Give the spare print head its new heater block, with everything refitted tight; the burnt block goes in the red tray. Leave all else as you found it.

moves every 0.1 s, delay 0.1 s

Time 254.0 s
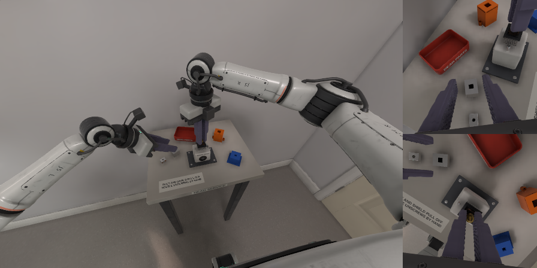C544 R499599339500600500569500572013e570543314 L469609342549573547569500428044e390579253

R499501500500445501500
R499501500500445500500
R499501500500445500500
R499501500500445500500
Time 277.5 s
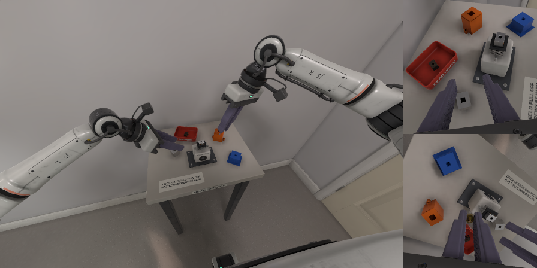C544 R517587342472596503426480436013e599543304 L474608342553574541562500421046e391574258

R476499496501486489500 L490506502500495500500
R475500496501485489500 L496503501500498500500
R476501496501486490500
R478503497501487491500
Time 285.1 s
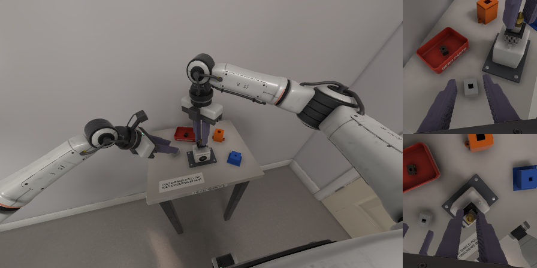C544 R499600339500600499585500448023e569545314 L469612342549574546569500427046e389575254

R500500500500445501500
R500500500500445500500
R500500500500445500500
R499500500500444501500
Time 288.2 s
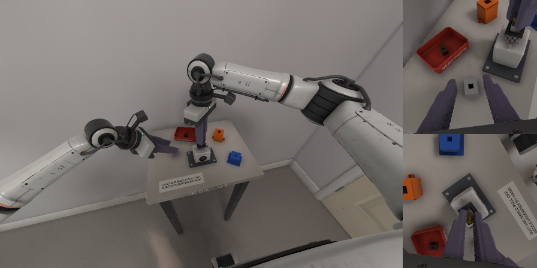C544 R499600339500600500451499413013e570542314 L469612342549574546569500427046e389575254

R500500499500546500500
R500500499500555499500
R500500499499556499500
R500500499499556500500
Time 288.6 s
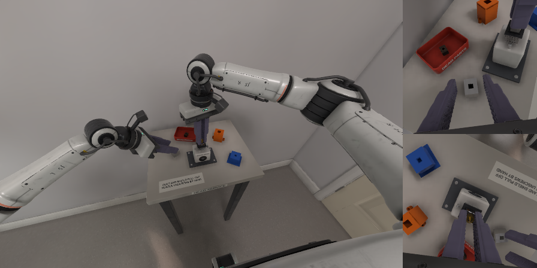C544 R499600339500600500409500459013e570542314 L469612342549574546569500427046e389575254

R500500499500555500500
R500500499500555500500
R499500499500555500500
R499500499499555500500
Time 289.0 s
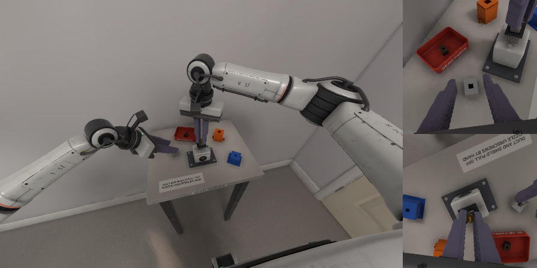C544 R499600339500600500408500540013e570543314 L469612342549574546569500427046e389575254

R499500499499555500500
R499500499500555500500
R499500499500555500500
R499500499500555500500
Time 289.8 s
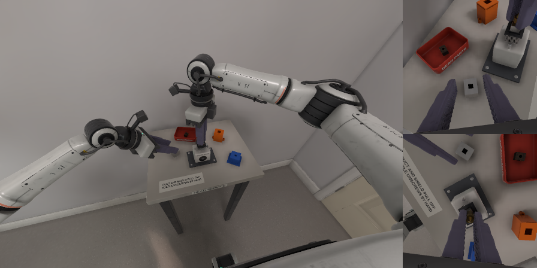C544 R499600339500600500548500588013e570544314 L469612342549574546569500427046e389575254

R499500500500555500500
R499500500500555500500e501498500
R499500500500555500500
R499500500500556500500
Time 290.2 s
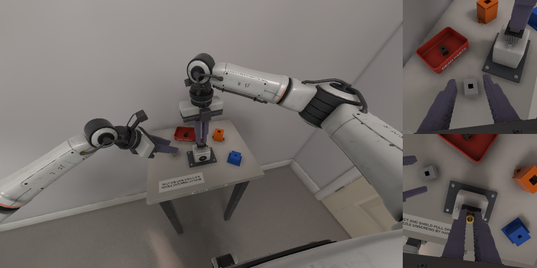C544 R499599339500600500597500524013e570544314 L469612342549574546569500427046e388575254

R500499500499556500500
R500499500499555500500
R500499500500555499500
R500499500500555499500
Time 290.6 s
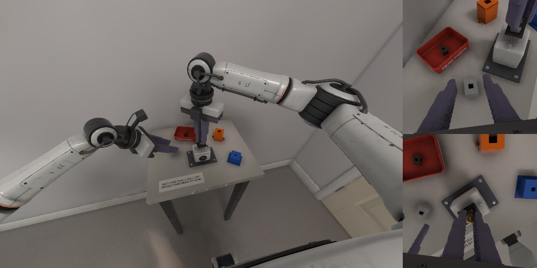C544 R499599339499600499583500444013e570544314 L469611342549574546569500427046e389575254

R500499500500555500500
R500499500500555500500
R500499500500551499510
R500499500500532500508
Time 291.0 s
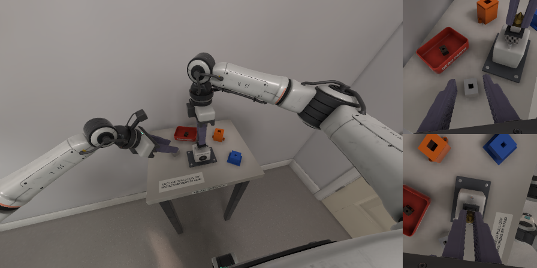C544 R499599339500600500516500401013e570545314 L469611342549574546569500427046e389575254

R500499500500508500500
R500499500500479500500
R500499500500456500500
R500501499500447500500
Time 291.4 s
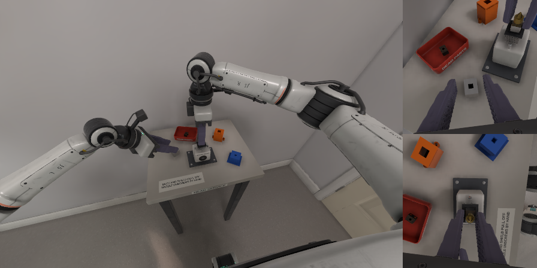C544 R499599339500600500520500402021e569545314 L469611342549574546569500427046e389575254

R500501500500445500500
R500500500500445500500
R500500500500445500500
R500500500500445500500
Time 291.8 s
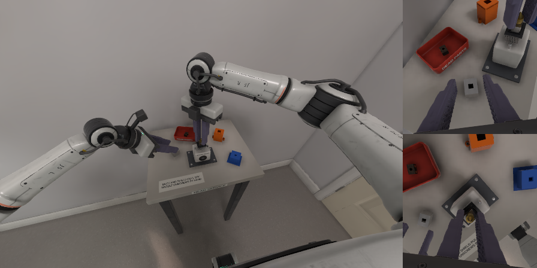C544 R499599339500600500586500448021e569544314 L469611342549574546569500427046e389575254

R500500500500445501500
R500500500500445501500
R500500500500445500500
R500500500500445500500
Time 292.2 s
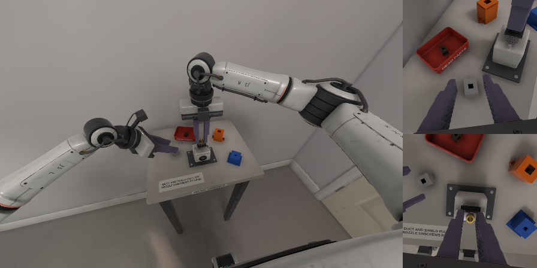C544 R499599339500600500596500528021e570544314 L469611342549574546569500427046e388575254

R500500500500445500500
R501500500500445501500
R500500500500444501500
R500500500500445500500
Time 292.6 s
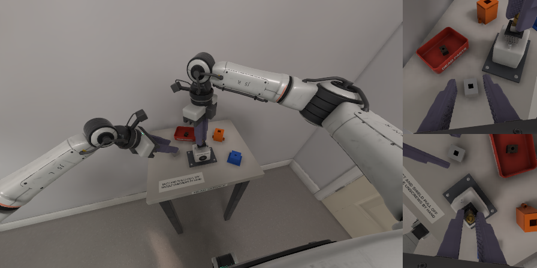C544 R499599339499600499544501590021e570543314 L469611342549574546569500427046e389575254

R500500500500445500500
R500500500500445500500
R500500500500445501500
R500500500500445501500
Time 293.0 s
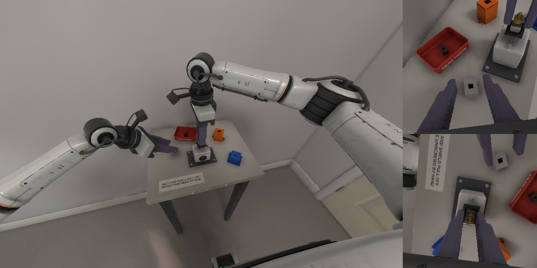C544 R499599339500600499463500593021e570543314 L469611342549574546569500427046e389575254

R500500500500445500500
R500500500500445500500
R500500500500445500500
R500500501500445501500
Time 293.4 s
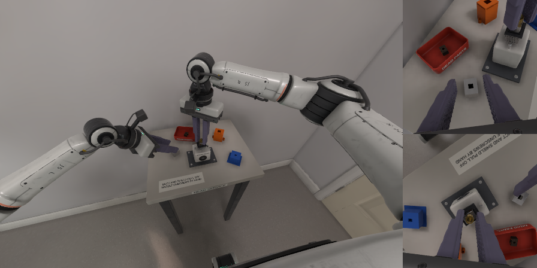C544 R499599339500600499407500536021e570542314 L469611342549574546569500427046e389575254

R500500500500445501500
R500500500500445500500
R500500500501445500500
R500500500500445500500
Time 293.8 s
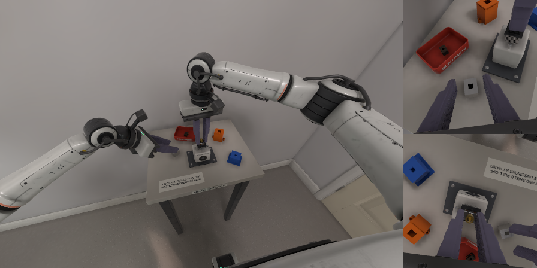C544 R499599339500600499410499456021e570542314 L469611342549574546569500427046e389575254

R500500500500449500489
R500500500500468500500
R500500500500488500500
hold
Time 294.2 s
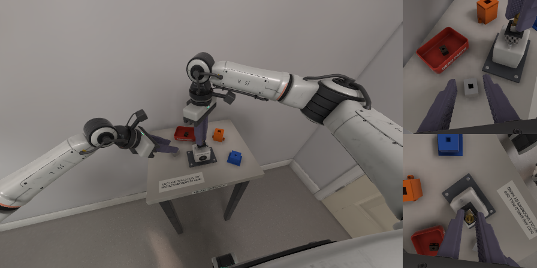C544 R499599339500600499451499413021e570542314 L469611342549574546569500427046e389575254

hold
R500500500500500500496
hold
R500500500500500500496
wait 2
R500500500500523500500
R500500500500547500500
R500500500500555500500
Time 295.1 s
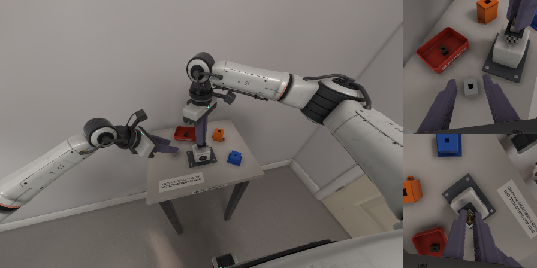C544 R499599339500600499440499420013e570542314 L469611342549574546569500427046e389575254

R500500499500555500500
R500500499500555500500
R500500499500555499500
R500500499499555499500
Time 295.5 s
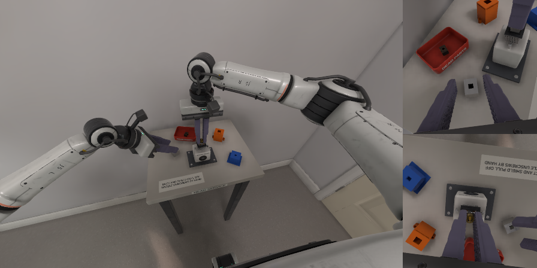C544 R499599339499600500401499490013e570542314 L469611342549574546569500427046e389575254

R500500499499555500500
R499500499500555500500
R499500499500555500500
R499500500500555500500
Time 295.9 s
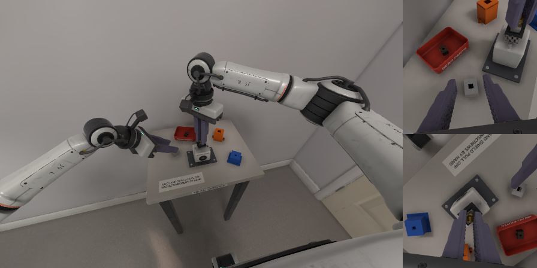C544 R499599339500600500425500567013e570543314 L469611342549574546569500427046e388575254

R499500500500555500500
R499500500500555500500
R499499500500555500500
R499499500500555500500
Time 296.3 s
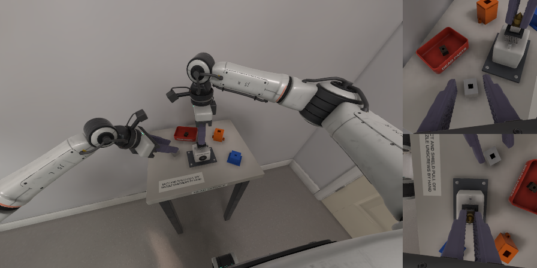C544 R499599339500600500499500600013e569543314 L469611342549574546569500427046e388575254

R499499500500555500500
R499499500500555500500
R499499500500555500500
R499499500500555500500e500499500
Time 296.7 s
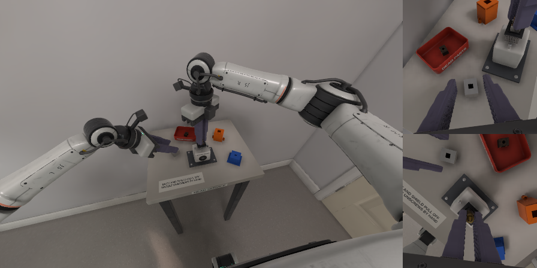C544 R499599339500600500573500569013e569544314 L469611342549574546569500427046e388575254

R499499500500555500500
R500499500500555500500
R500499500500555500500
R500499500500556500500
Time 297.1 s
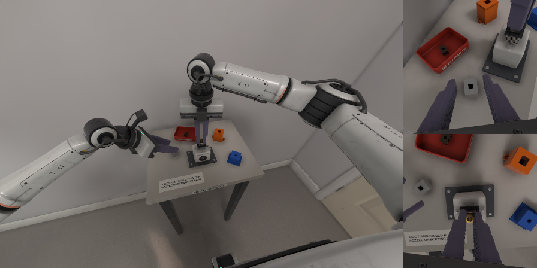C544 R499600339500600500600500493013e570544314 L469612342549574546569500427046e388575254

R500499500500556500500
R500499500499555499500
R500499500499555499500
R500499500500555500500
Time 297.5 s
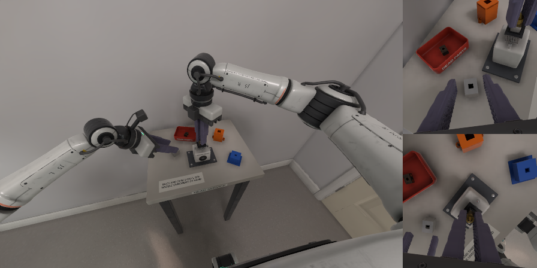C544 R499600339500600500562500422013e569545314 L469612342549574546569500427046e389575254

R500499500500551500510
R500499500500532500508
R500499500500508500500
R500499500500479500500
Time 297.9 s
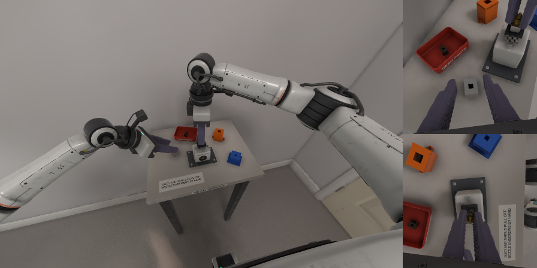C544 R499600339499600500498500400013e569546314 L469612342549574546569500427046e389575254

R500499500500456500500
R500500499500447500500
R500501499500445500500
R500500500500445500500
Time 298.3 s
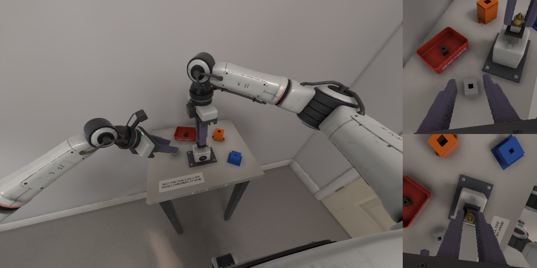C544 R499599339500600500548500412021e569545314 L469612342549574546569500427046e389575254

R500500500500445500500
R500500500500445501500
R500500500500445501500
R500500501500445500500
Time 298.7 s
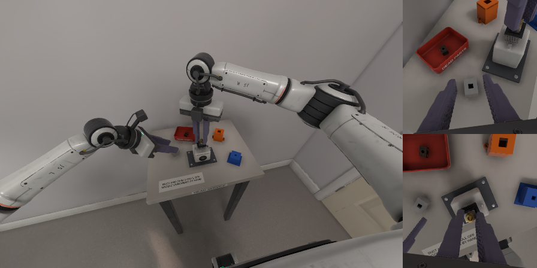C544 R499599338500600499597500477021e569544314 L469612342549574546569500427046e389575254

R500500500500445500500
R500500500500445501500
R500500500500445501500
R500500500500445501500
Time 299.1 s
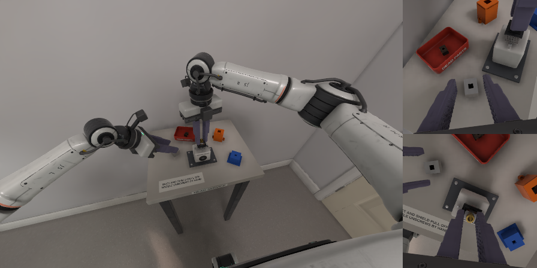C544 R499599339500600499583500556021e569544314 L469612342549574546569500427046e389575254

R500500500500445500500
R500500500500445500500
R500500500500445501500
R500500500500445501500
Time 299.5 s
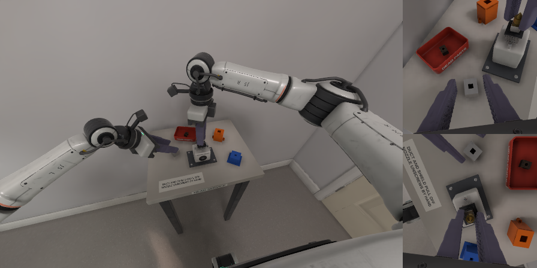C544 R499599339500600499515501599021e569543314 L469612342549574546569500427046e389575254

R500500500500445500500
R500500500500445500500
R500500500500445500500
R500500500500444501500
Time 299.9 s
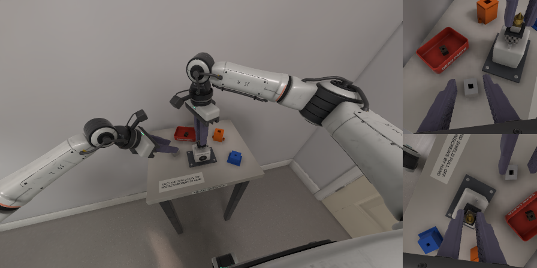C544 R499599339500600499437501578021e569543314 L469612342549574546569500427046e389575254

R500500500500444501500
R500500500500445500500
R500500500501445500500
R500500500500445501500
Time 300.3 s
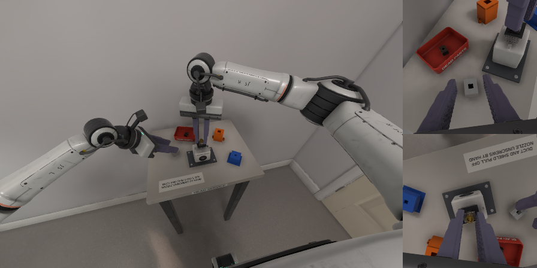C544 R499599339500600499400500506021e570542314 L469612342549574546569500427046e388575254

R500500500500445500500
R500500500500446500500
R500500500500449500489
R500500500500468500500
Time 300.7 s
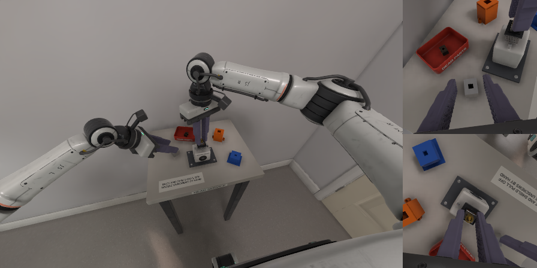C544 R499599338500600499428499431021e570542314 L469612342549574546569500427046e389575254

R500500500500488500500
hold
hold
hold
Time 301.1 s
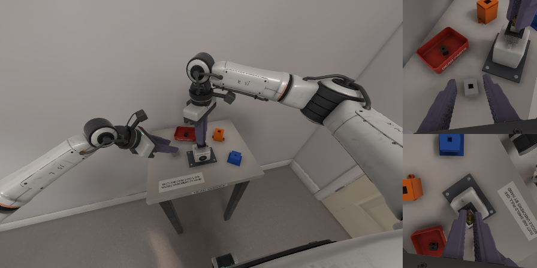C544 R499599339500600500451500413013e570542314 L469612342549574546569500427046e389575254

R500500500500500500496
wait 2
R500500499500524500500
R500500499500547500500
R500500499500554500500
R500500499500554500500
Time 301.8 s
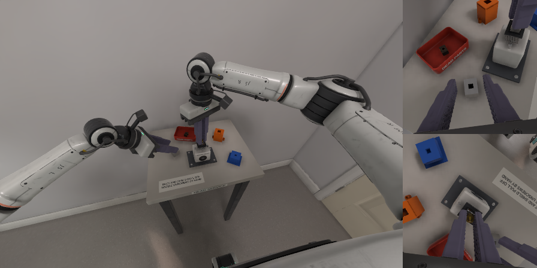C544 R499599339500600500418500442013e570542314 L469612342549574546569500427046e389575254

R500500499500555500500
R500500499499555500500
R500500499499555500500
R500500499500555500500
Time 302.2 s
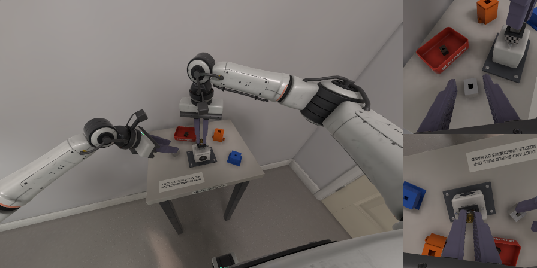C544 R499599339500600500402500521013e570542314 L469612342549574546569500427046e389575254

R499500499500555500500
R499500499499555500500
R499500499499555500500
R499500499500555500500
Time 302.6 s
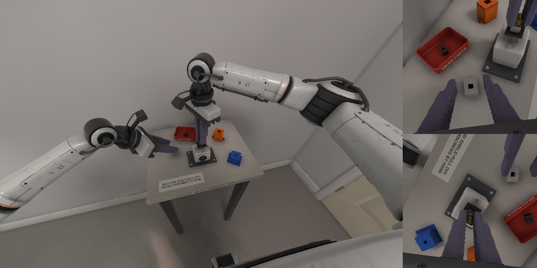C544 R499599339500600500449500586013e570543314 L469612342549574546569500427046e388575254

R499500500500555500500
R499500500499555500500e500498500
R499500500499555500500
R499500500500555500500
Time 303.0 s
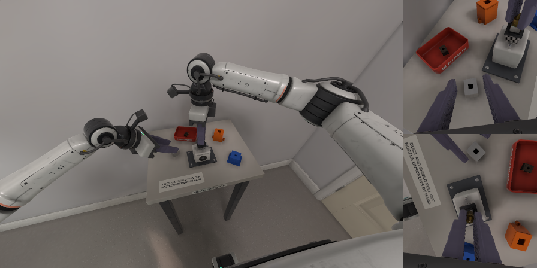C544 R499600339500600499529501596013e570543314 L469612342549574546569500427046e388575254

R499499500500555500500
R499499500500555500500
R499499500500555500500
R499499500500555500500
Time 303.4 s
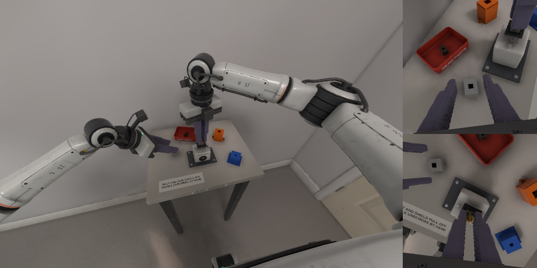C544 R499600339500600499590501543013e570543314 L469612342549574546569500427046e388575254

R500499500500555499500
R500499500500555499500
R500499500500555500500
R499499500500556500500
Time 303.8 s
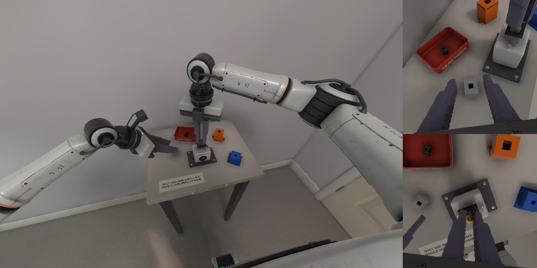C544 R499600339500600500593500463013e569544314 L469612342549574546569500427046e389575254

R500499500500556500500
R500499500500555500500
R500499500500554500500
R500499500499551499510
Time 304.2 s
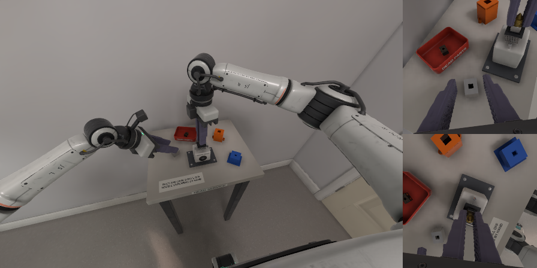C544 R499600339499600500535500406013e570545314 L469612342549574546569500427046e389575254

R500499500499532500508
R500499500500508500500
R500499500500479500500
R500501499500457500500
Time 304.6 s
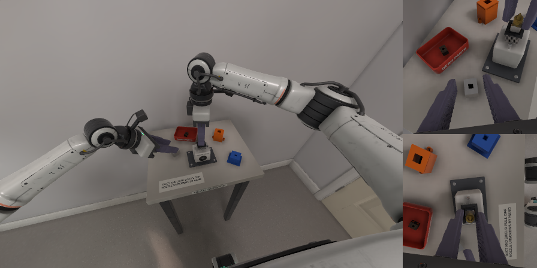C544 R499599339500600500503500400023e569546314 L469612342549574546569500427046e388575254

R500501499500447500500
R500500500500445500500
R500500501500445500500
R500500500500445501500
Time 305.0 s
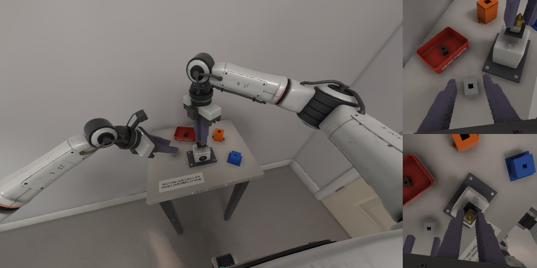C544 R499600339500600499573499431021e569545314 L469612342549574546569500427046e389575254

R500500500500445501500
R500500500501445501500
R500500500501444501500
R500500500500444500500
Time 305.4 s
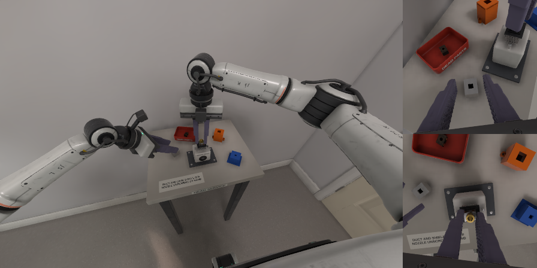C544 R499600339499600500600501507021e569544314 L469612342549574546569500427046e389575254

R500500500500445500500
R500500500500445500500
R500500500500445500500
R500500500500445500500
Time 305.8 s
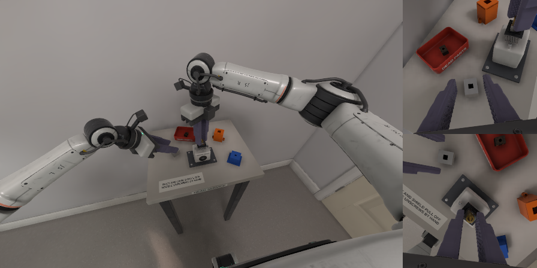C544 R499600339500600500561500579021e569543314 L469612342549574546569500427046e389575254

R500500500500445501500
R500500500500445501500
R500500500500445500500
R500500500500445500500
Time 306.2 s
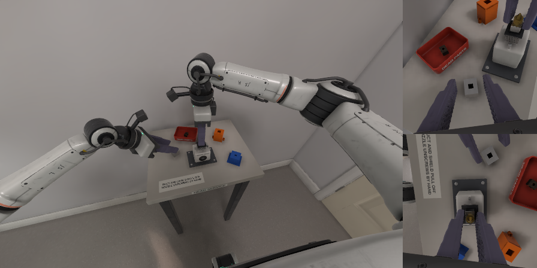C544 R499600339500600500484500599021e570543314 L469612342549574546569500427046e389575254

R500500500500445500500
R500500500500445500500
R500500500500445500500
R500500500500445501500
